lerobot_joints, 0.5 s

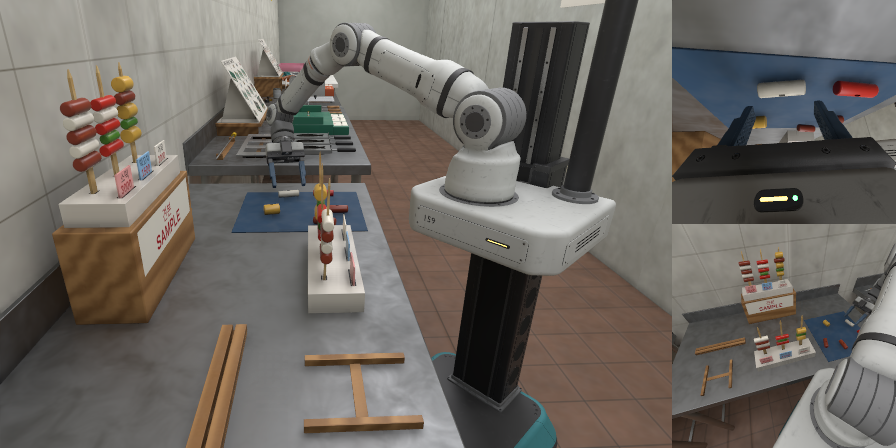R joints 88 66 65 19 86 22, 154 -559 46, 30 57 -77, -89 47 -1, 76. Torso joints 532. Base. Camera 908 454 451, -63 -67 -39, -73 68 1
{"j1.pos": 87.7, "j2.pos": 65.6, "j3.pos": 65.0, "j4.pos": 19.0, "j5.pos": 85.5, "j6.pos": 22.1, "grip.pos": 69, "t1.pos": 531.7, "forward.pos": 0.0, "left.pos": 0.0, "turn_left.pos": 0.0}

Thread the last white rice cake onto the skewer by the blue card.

{"j1.pos": 87.6, "j2.pos": 67.0, "j3.pos": 64.2, "j4.pos": 19.0, "j5.pos": 84.8, "j6.pos": 22.0, "grip.pos": 69, "t1.pos": 531.6, "forward.pos": -0.1, "left.pos": 0.0, "turn_left.pos": 0.0}
